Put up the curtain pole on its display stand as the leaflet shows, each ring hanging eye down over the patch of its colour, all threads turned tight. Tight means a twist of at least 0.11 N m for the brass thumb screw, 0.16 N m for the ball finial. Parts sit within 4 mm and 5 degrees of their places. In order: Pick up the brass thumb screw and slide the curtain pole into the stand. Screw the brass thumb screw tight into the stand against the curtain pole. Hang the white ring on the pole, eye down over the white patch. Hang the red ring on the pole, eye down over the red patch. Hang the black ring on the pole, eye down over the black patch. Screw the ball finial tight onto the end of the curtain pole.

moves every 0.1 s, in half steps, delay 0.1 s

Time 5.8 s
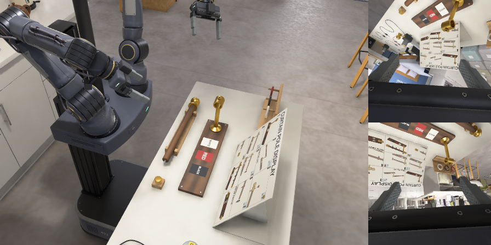C544 R472661451567570522468501595092e368620482 L528661542504571430592525531093e449611598

R538546426448450503460 L522572495538544460463
R542560424442442505471 L526578497540552456500
R544574424438434507500 L526580497542560454500
R541586436439428509500 L524576495544564454500
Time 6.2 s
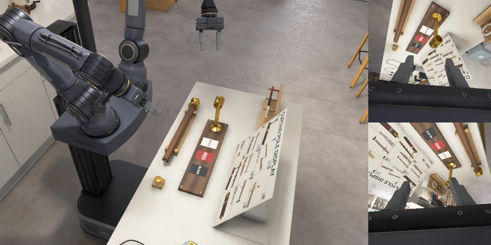C544 R481674436556581517432533565069e380613463 L533677541507587450599490496056e457611595

R535592446443424513500 L520570495542566456500
R526600461447422515500 L516564493540570462500
R519606473451420516500 L512562493540572464500
R511606487459420518500 L509556488538572468500
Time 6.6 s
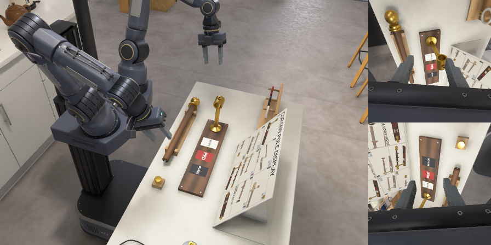C544 R487695426538592511408538502048e399611449 L538692539515595473577472442056e464611591

R500608496465418520500 L503552488538574470500
R492608506469414520500 L499550484535576472500
R485606511473412523500 L495550482535578474500
R481594515479418521500 L491548480533578478500
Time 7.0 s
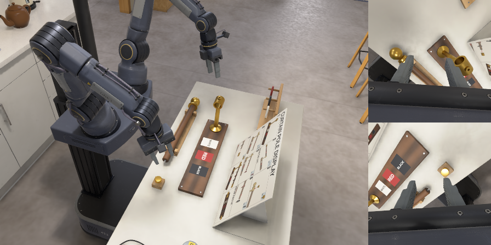C544 R486721427514599506427514433048e416613439 L538705535525596489519484403056e470611587

R479584517483426519500 L485546479533580482500
R477566515487440515500 L479544479533580484500
R479552513491450514500 L473546477533582484500
R486534509494466510500 L467546476531582488500
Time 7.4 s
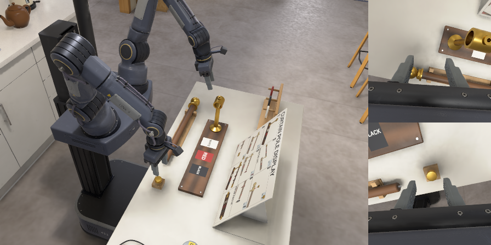C544 R482734430502600502458502409048e429617434 L534713531532595494467506406056e475612583

R492520508496480504500 L461546476529584489500
R494508504498492502500 L455546478528584491500
L449546479528584493500
L445546481526584495500
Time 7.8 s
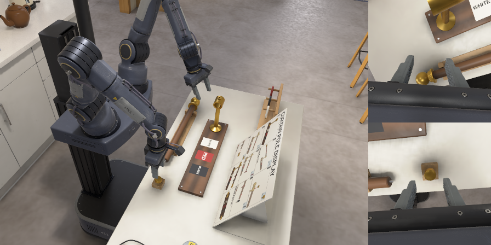C544 R481737430500600500467500406048e431618433 L525724526534594494419526447056e480612577

L441542485524582497500
R500498502 L438540489522578497500
L442538491520572499500
L450530493518560501500
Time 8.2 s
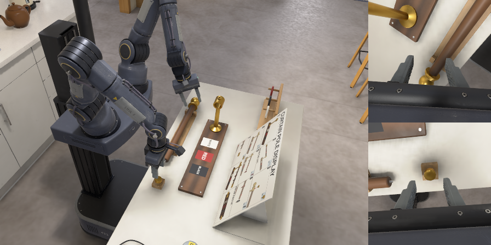C544 R481737430500600500466500406048e431618433 L513733523532594491406532505056e483614572

L460522498514546501500
L470516500508532500500
L480510499504518500500
L490504499502508500500
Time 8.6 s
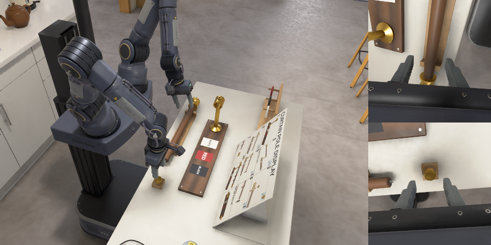C544 R481737430500600500466500406048e431618433 L507737522529595490410531532056e485614570

hold
hold
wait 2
R496498502 L498498504
hold
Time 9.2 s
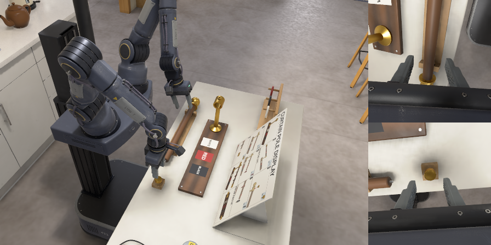C544 R481737430500600500466500406048e431618433 L506737522529595490410531532056e485614570

hold
hold
R498508502500500500491 L502506500500500500488
R498520502 L504516498
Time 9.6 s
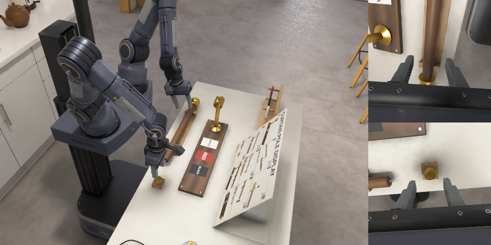C544 R481737431500600500466500406048e432618433 L507737522529595490410531532056e485615569

R498536500 L508530496
R498548500 L510540497
R496550502 L512544497
R498544502 L510542497
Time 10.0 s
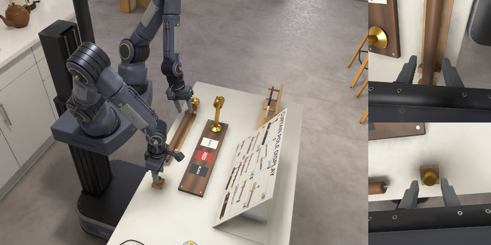C544 R481748430500600500466500406039e439622430 L509746521529595490410530532044e492619561

R498530502500500498500 L508538496
R500516500 L508530498
L506520500
L502512500
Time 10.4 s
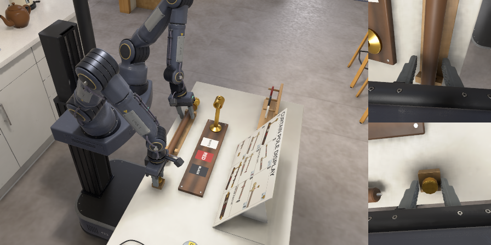C544 R481752430500600500466500406039e443624429 L511752521529595490410531532044e499624556

R498498502
hold
hold
R498498502500500500461 L498500502500500500460
L500500502500500500460
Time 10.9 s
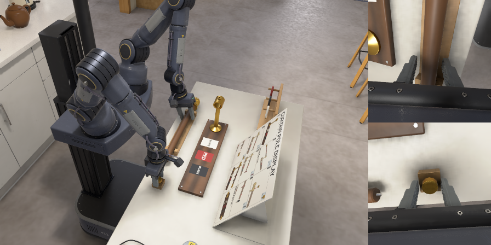C544 R481752430500600500466500406039e443624429 L511753521529595490410531532044e499624556

L500498502500500500460
L498498502500500500460
hold
hold
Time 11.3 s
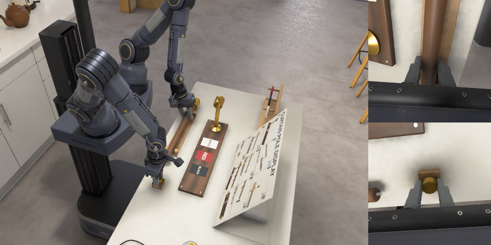C544 R481752430500600500466500406026e443624429 L511753521529595490410530532027e499624556

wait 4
R500494500 L498494500
R500490500 L500488502
R498482502 L502476506
R498472502 L505466512498500500500
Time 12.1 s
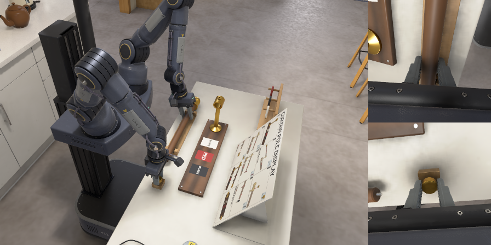C544 R481750430500600500466500406026e441623430 L512750521529595490410530532027e497622557

R496458504 L513456527
R492446504 L524448545
R486432505 L537444566
R484424507 L544444578
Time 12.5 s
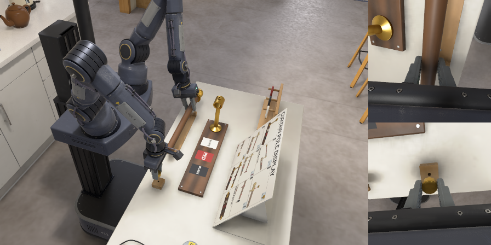C544 R479739431500600500466500406026e431618433 L517740530529595490410530532027e488616572

R481416511 L552444589
R483414515500498500500 L555444593
R493420524500496498500 L557448595500500498500
R508428534500496494500 L561450597
